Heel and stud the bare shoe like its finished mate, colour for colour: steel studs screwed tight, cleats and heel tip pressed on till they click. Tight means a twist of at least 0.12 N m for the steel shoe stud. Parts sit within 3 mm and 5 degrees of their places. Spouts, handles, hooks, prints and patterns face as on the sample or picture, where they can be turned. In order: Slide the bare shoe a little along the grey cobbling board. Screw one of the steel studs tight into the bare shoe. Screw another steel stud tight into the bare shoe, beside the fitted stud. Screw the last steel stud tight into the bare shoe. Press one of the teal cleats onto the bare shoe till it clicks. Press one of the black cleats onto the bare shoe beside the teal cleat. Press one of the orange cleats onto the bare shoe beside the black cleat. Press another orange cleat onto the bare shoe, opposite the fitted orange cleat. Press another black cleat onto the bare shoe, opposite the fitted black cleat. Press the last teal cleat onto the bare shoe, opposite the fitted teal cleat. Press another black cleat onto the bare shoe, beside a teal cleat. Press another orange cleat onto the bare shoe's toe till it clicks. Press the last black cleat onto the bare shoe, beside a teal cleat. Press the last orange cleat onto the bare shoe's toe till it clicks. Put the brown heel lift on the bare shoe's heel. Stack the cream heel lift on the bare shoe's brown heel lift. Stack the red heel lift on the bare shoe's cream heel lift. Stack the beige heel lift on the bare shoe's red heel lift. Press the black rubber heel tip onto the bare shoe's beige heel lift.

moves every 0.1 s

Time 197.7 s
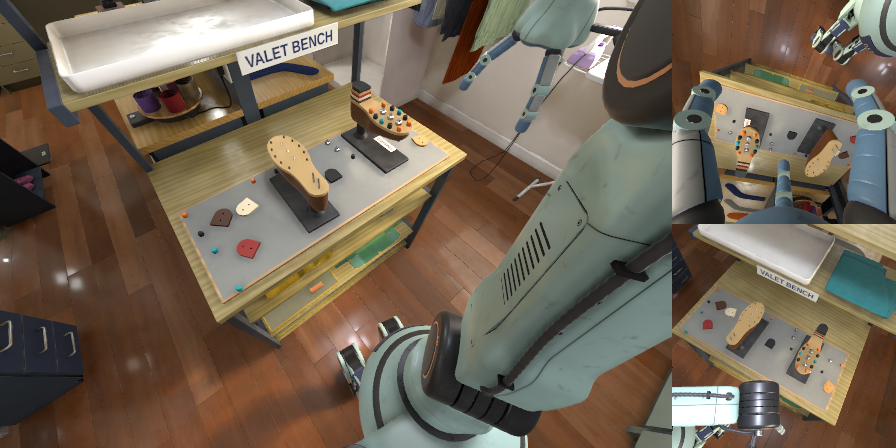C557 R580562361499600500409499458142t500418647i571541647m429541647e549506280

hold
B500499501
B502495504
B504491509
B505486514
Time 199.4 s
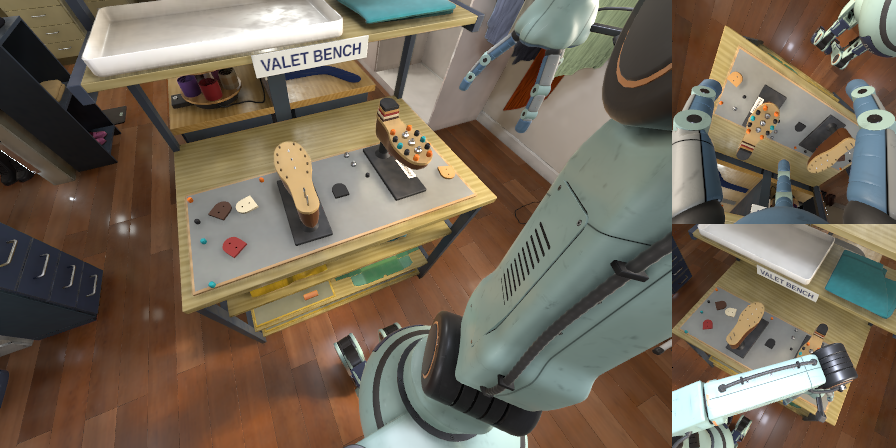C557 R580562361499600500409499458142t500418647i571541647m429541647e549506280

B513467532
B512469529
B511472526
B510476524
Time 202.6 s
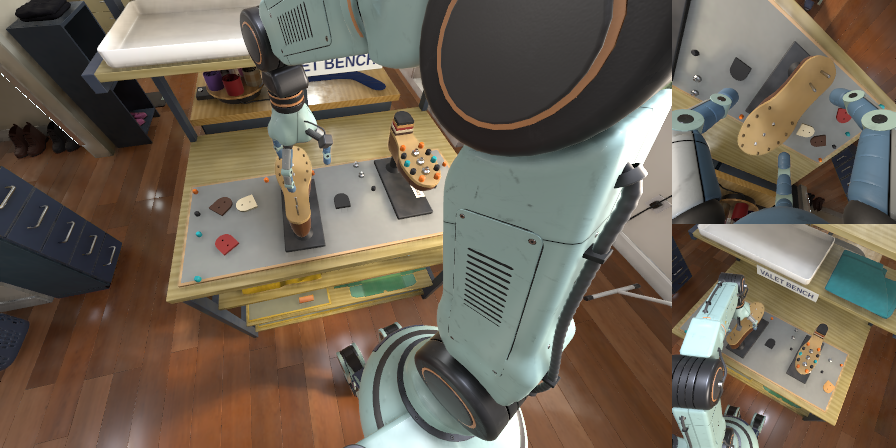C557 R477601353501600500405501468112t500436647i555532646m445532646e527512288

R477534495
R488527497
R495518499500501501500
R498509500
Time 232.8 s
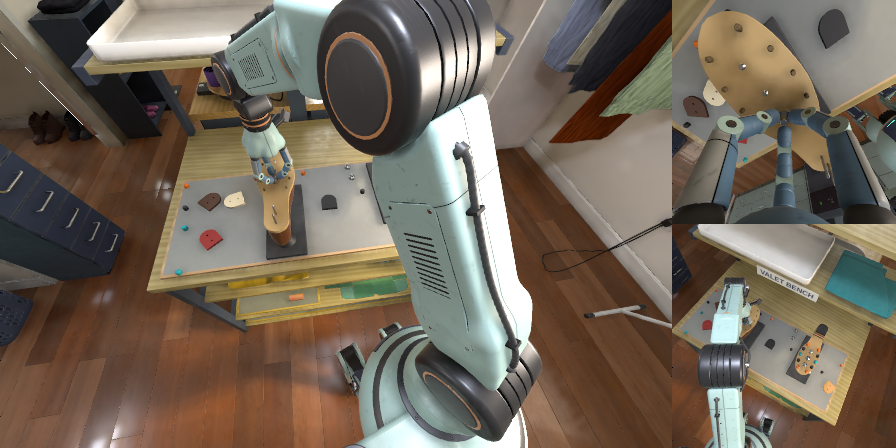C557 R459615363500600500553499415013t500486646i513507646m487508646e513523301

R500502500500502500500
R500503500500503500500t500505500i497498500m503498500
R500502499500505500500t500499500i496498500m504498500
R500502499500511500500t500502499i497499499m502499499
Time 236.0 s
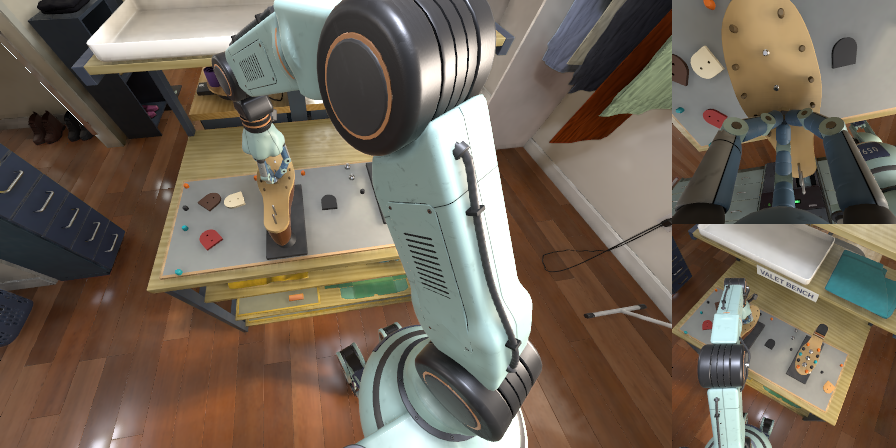C557 R459616362500600499580500439005t500490646i510505646m491504646e513523302

hold
R500501500500500500500
hold
hold
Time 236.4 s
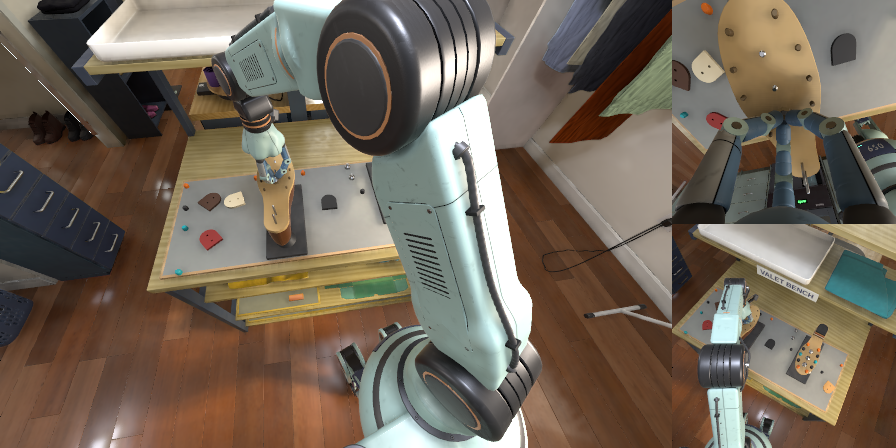C557 R459616363500600499578500438005t500490646i510505646m491504646e513523302

R500500500500494500500t500506497i493497497m505496497
R500499500500486500500t500502499i497499499m502499499
R501499500500468500500t500499500i501500500m499501500
R501499500500451500500t500497500i503501500m497502500
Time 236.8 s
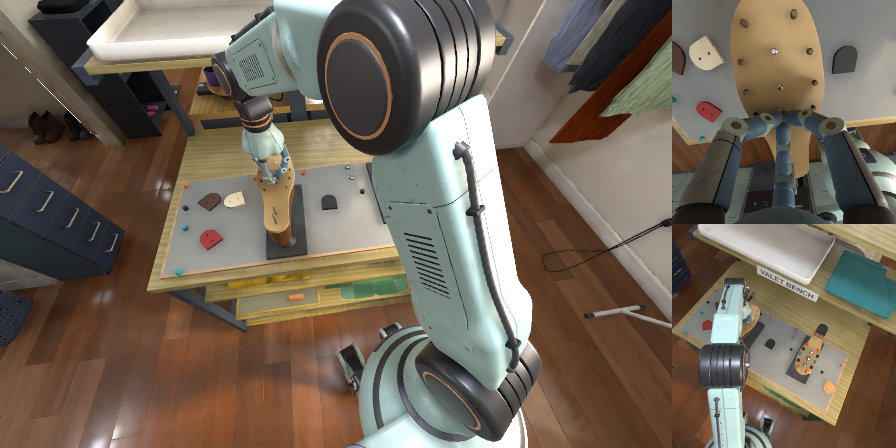C557 R459615362500600499591500459006t500489647i510506646m490505646e513523301

R500500500500442500500
R500500500500440500500i502501500
R500500500500441500500t500498500
R500500500500442500500
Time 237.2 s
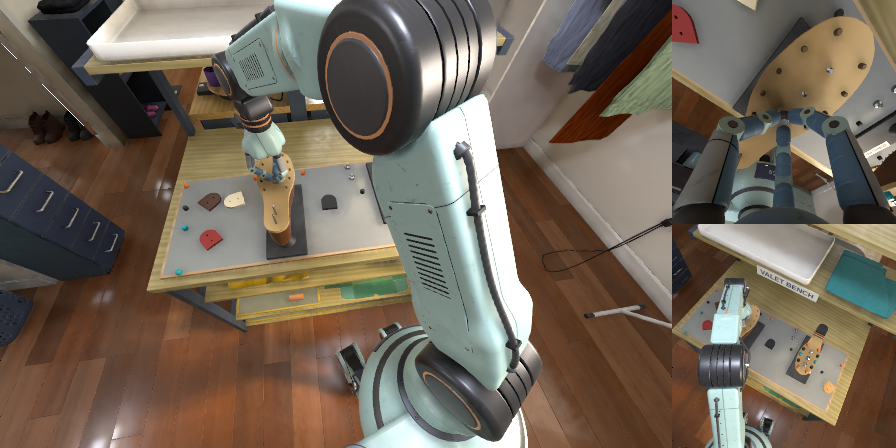C557 R459615363500600500589500545011t500486646i513506646m488506646e513523301

R500500500500441500500i500501500
R500500500500440500500m500501500
R500500500500441500500m499501501
R500500500500441499500
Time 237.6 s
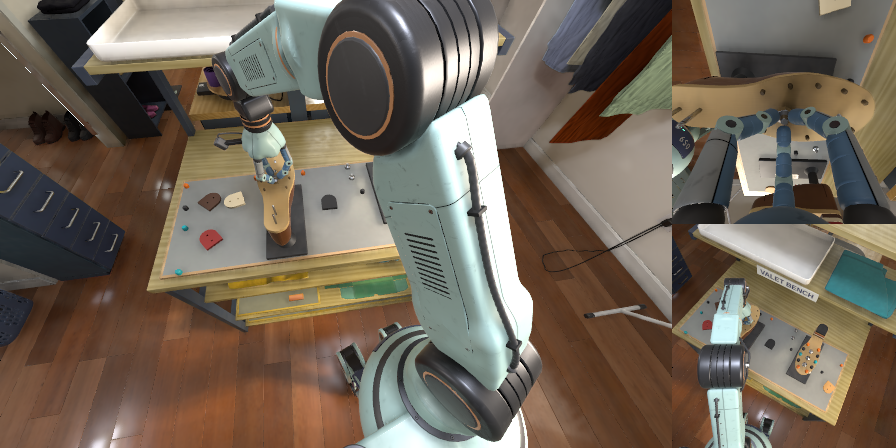C557 R459615362500600500521500598013t500485647i512507646m488507646e514523301

R500500500500440499500
R499500500500441500500
R500500500499442500500
R500500500499441499500
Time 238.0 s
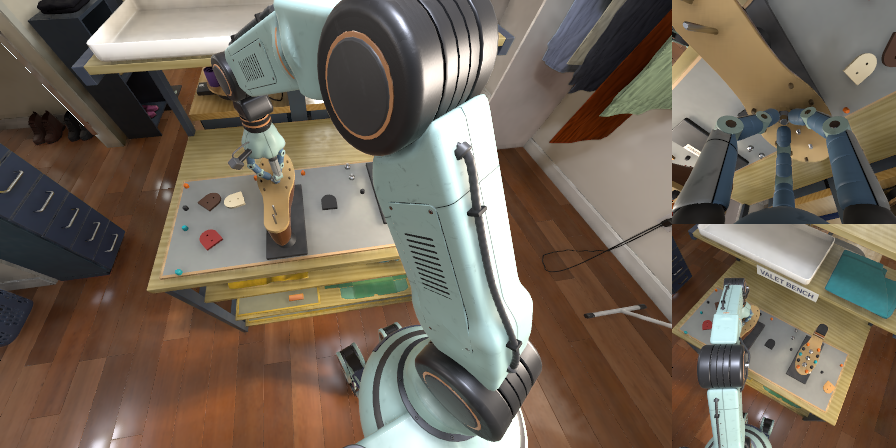C557 R459615362500600500437500577013t500485647i512507646m487507647e513523301

R500500500500441500500
R500500500500441500500
R500500500500440500500
R500500500500440500500
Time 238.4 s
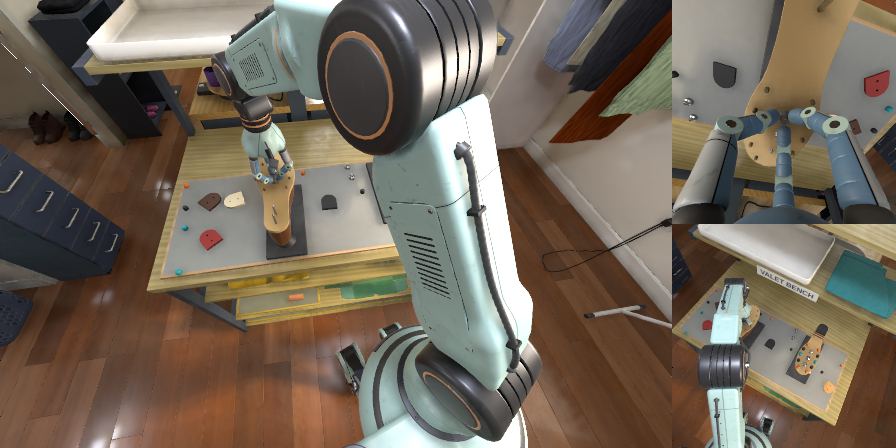C557 R459615363500600500400500498014t500485647i512507646m487507647e513523301

R500500500500441499500
R500500500500441499500
R500500500500441500500
R500500500500441500500
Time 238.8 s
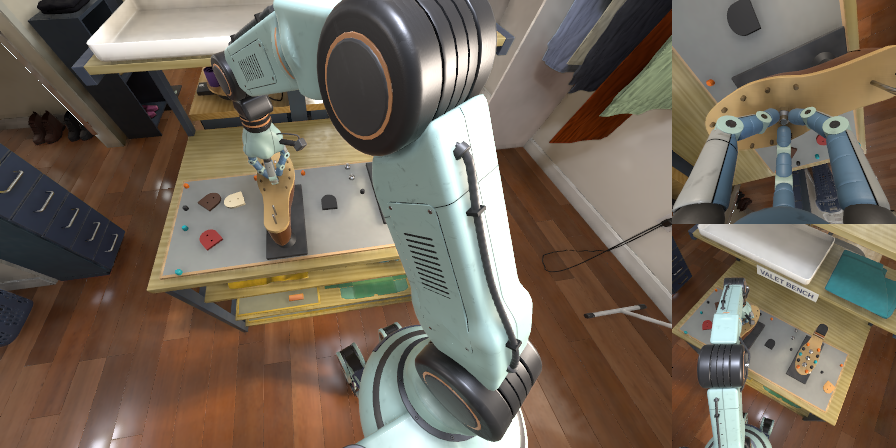C557 R459615362500600500439500421014t500485647i512507646m487507647e514523301

R500500500500441500500
R500500500500440499500
R500500500500440499500
R500500500500445500500
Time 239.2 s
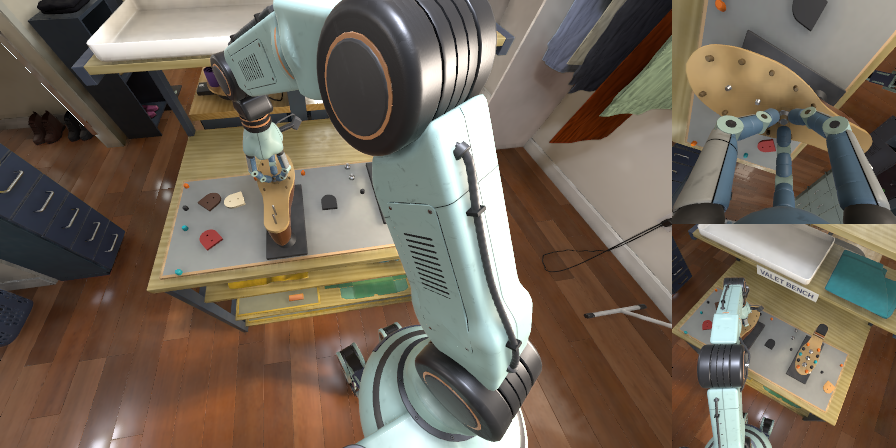C557 R459615363501600500524500403014t500485647i512507646m487507647e513523301

R500500500500465500500
hold
R500500500500498500500
hold
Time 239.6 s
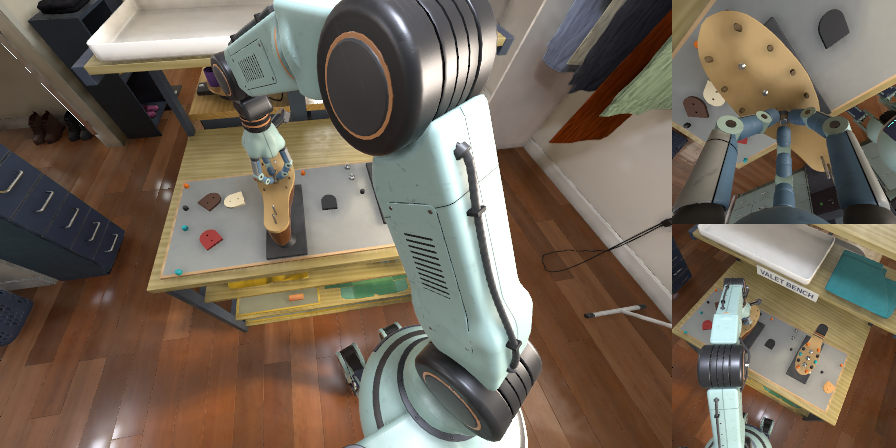C557 R459615363500600500553500415014t500485647i512507646m487507647e513523301

hold
R500502500500501500500t500505500i497498500m505498500
R500503500500503500500
R500502500500506500500t500505500i496498501m505497500
R500501500500511500500t500499500i498499501m501499500
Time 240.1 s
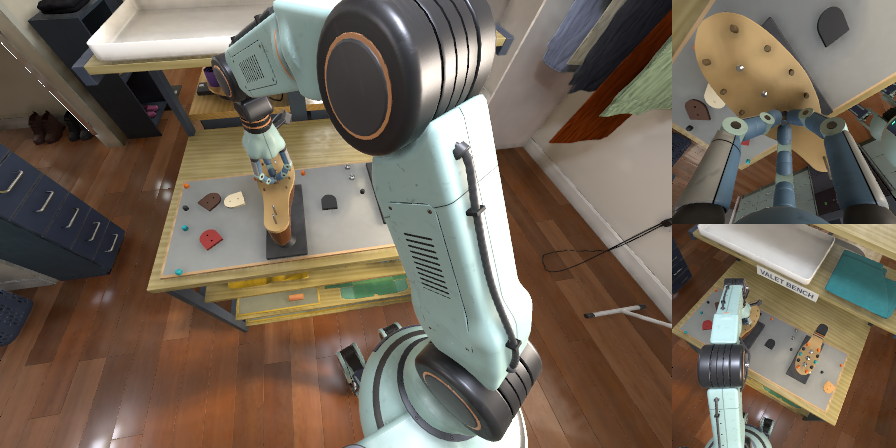C557 R459616363500600500549500413008t500488647i511506647m490507648e513523301

R500502500500530500500t500504498i496498498m505496497
R500502500500549500500t500507496i492496494m509494494
R500502500500558500500t500509495i490495493m511492493
R500501500500560500500
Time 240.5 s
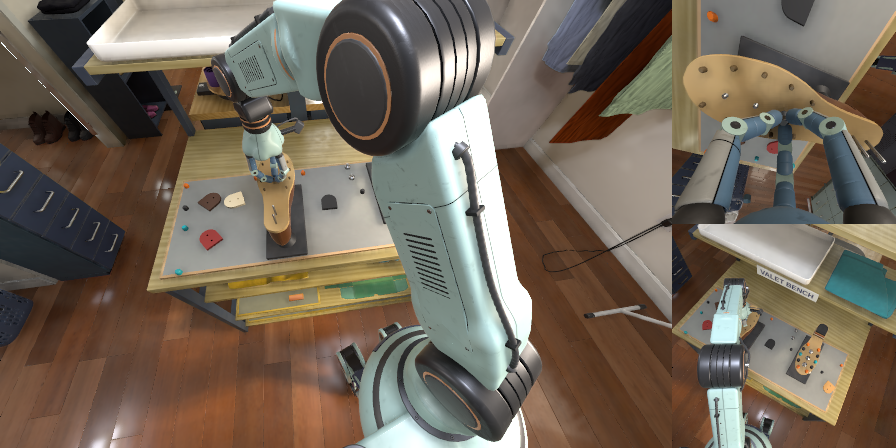C557 R459616362500600500488500401007t500489646i511505647m490507647e513523302

R500501500500560500500
R500501500500560500500
R501501500500559500500
R501501500500560500500
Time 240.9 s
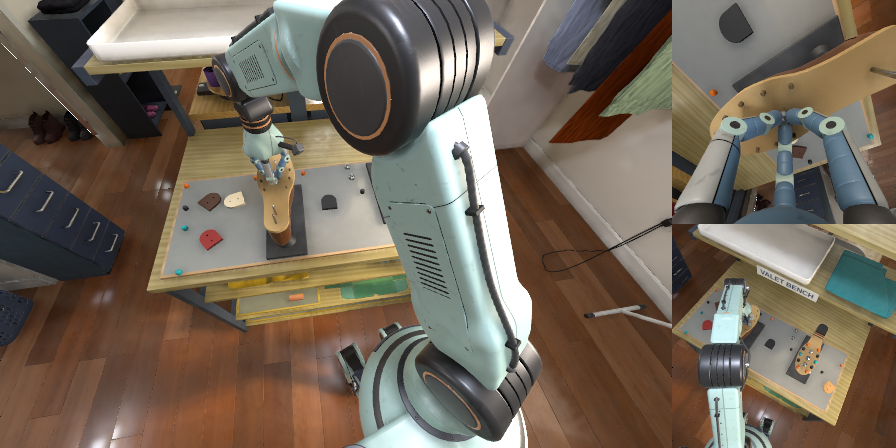C557 R459616362500600499415500448007t500489646i511505647m490507647e513523302

R501501500500560500500
R501501500500559500500
R500501500500560500500
R500501500500559499500
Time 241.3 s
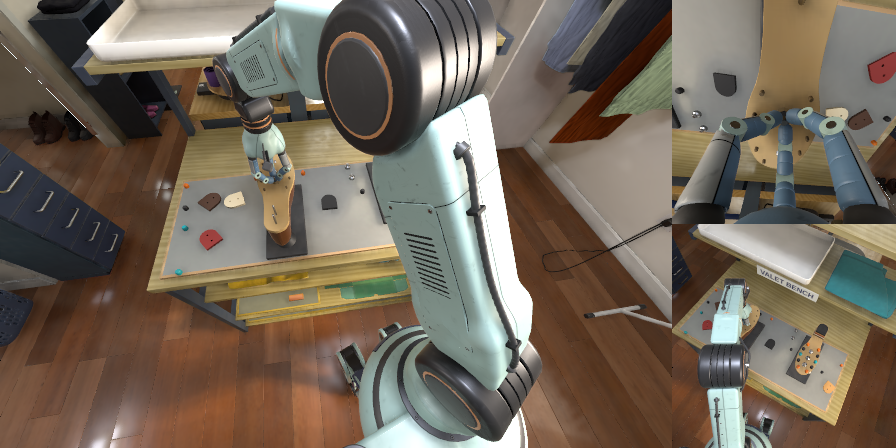C557 R459616363499600500406500535007t500489646i511505647m491508647e513523301

R500501500500558500500
R500501500500560500500
R500500499500559500500
R500500499500559500500
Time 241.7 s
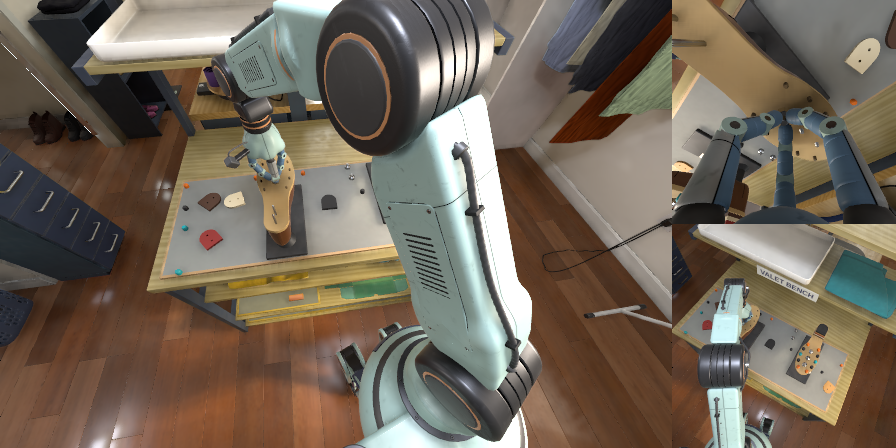C557 R459616363500600500468500595007t500489646i511505647m491508647e513523301

R500500500500560501500
R500500500500560501500
R500500500500559500500
R500500500500559500500
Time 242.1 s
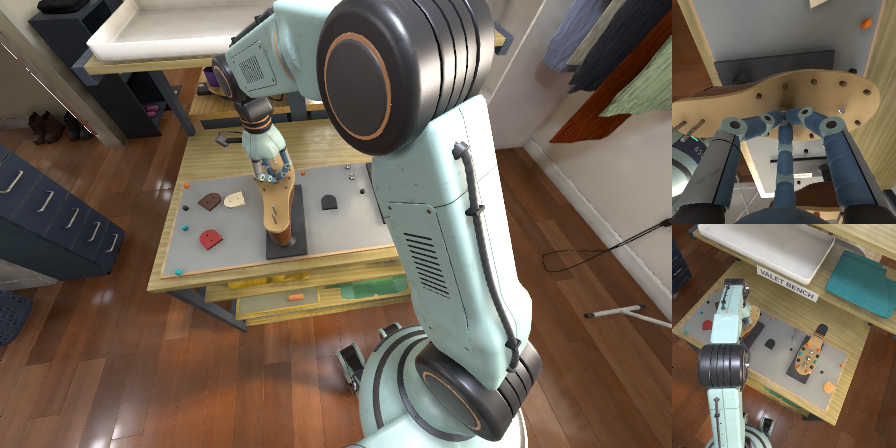C557 R459616363500600500555500584007t500489646i511505647m491508647e513523302

R500500500500560501500
R500500500500560501500
R500500500500559500500
R500500500501558500500
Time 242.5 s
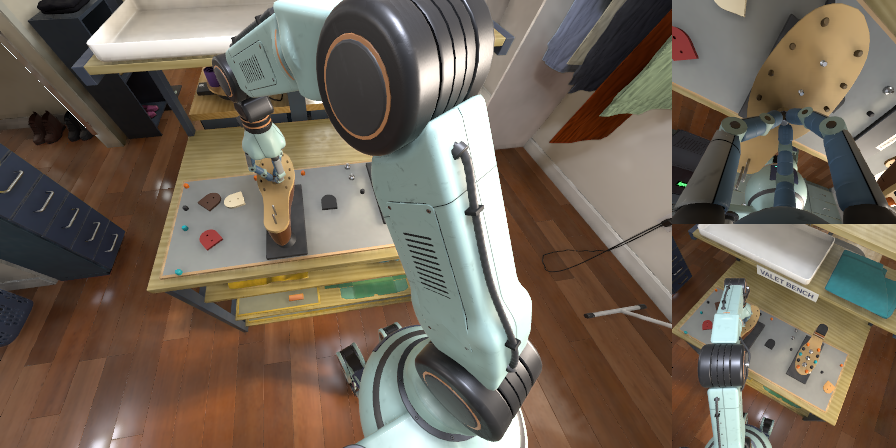C557 R459616363500600499600500509007t500489646i511505647m491508647e513523302

R500500500501559500500
R500500500500556501500
R500500500500535501500
hold
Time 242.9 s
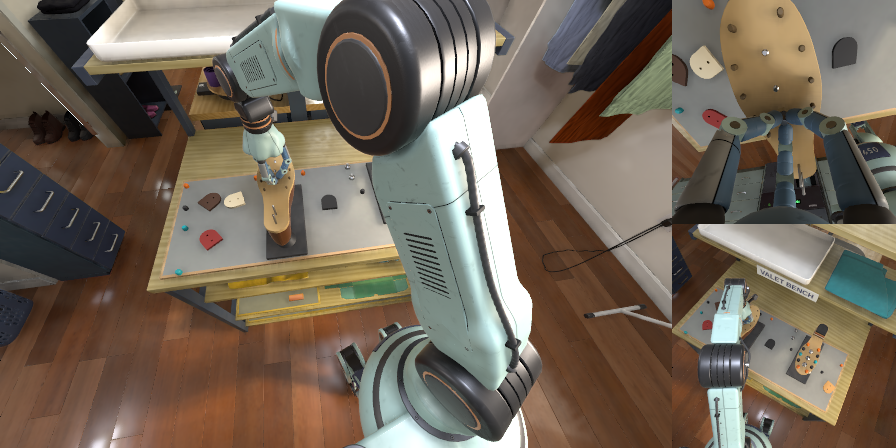C557 R459616362500600499579500439007t500489646i511505647m491508647e513523302

hold
hold
R500499500500496500500t500506497i491496495m509493494
R500498500500489500500t500499499i497500497m501497497
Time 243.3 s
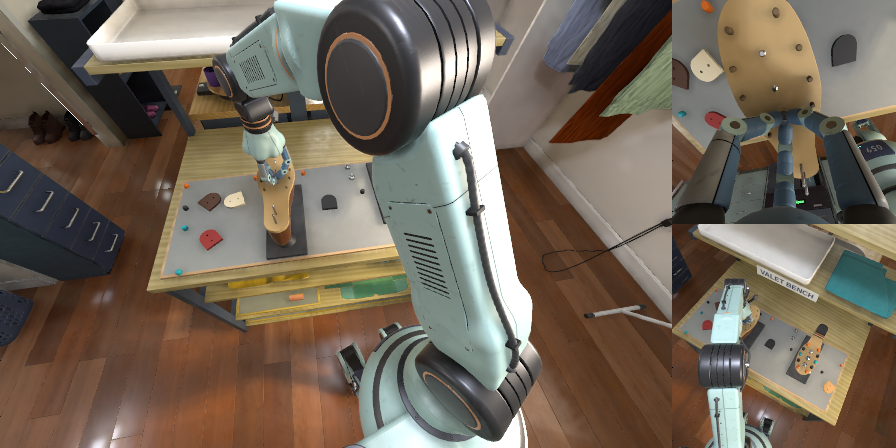C557 R459616362500600499580500440007t500489646i511505647m491507647e513523302

R500498500500472500500t500492500i505504499m493502499
R500498500500455500500t500490501i508505500m491504500
R500500500500447500500t500491501i508505502m491505501
R500501500500446500500
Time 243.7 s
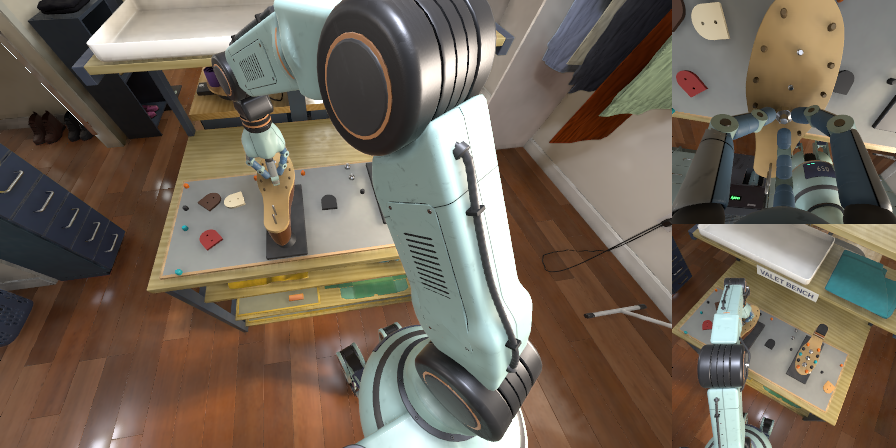C557 R459616363500600499600500495024t500479647i517509646m483510646e513523302

R500500500500445500500m498501500
R500500500500445500500
R500500500500445500500
R500500500500446500500
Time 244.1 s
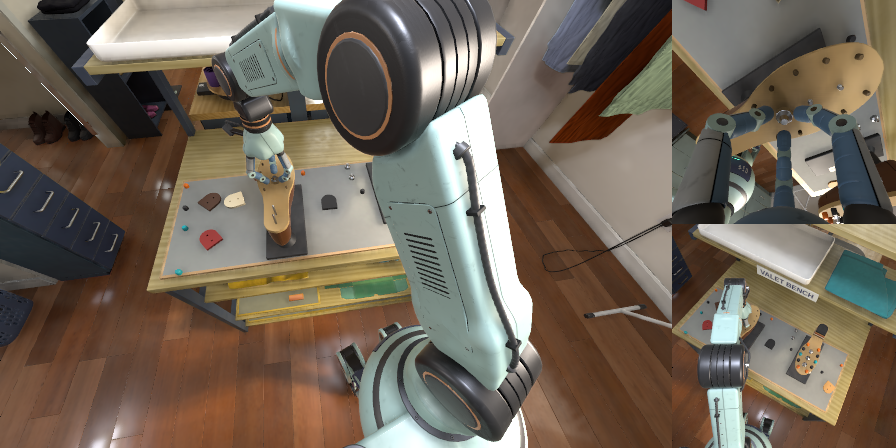C557 R459616362500600500571500570028t500478647i519511647m481511646e513523301

R500500500500445500500
R500500500500445499500
R500500500500445499500
R500500500500445500500
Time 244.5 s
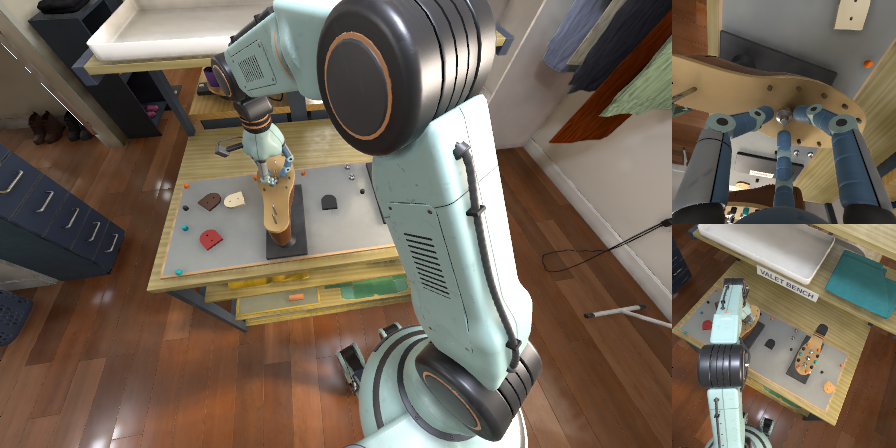C557 R459616362500600500496500600028t500478647i519511647m481511646e513523301

R500500500499446500500
R500500500499445500500
R500501500500445500500
R500500500500445500500
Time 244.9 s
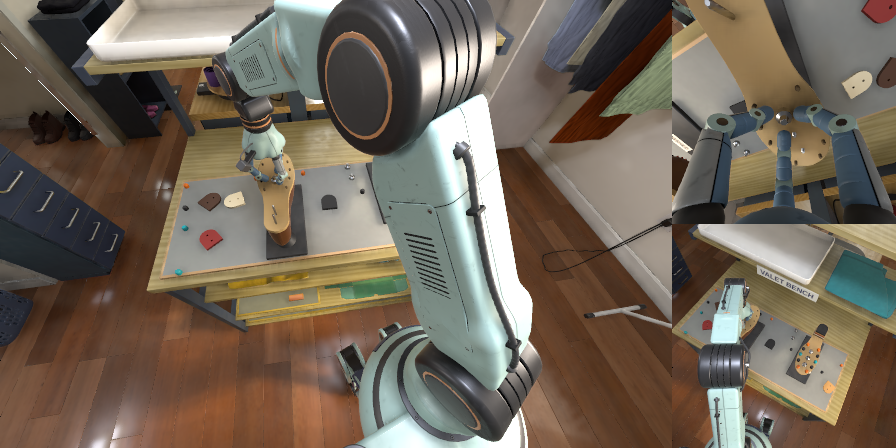C557 R459616362500600500423500564028t500478647i519511647m481511646e513523301

R500500500500446499500
R500501500500449499500
R500504500500468500500
R500507500
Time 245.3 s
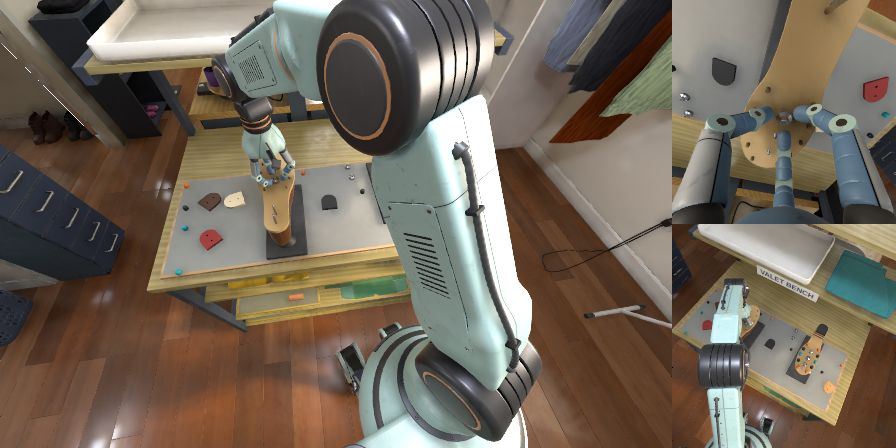C557 R459616362500600500400500501028t500478647i519511647m481511646e513523302

R500505500500499500500
R500502500
hold
hold
Rt500505500i495497500m504498500
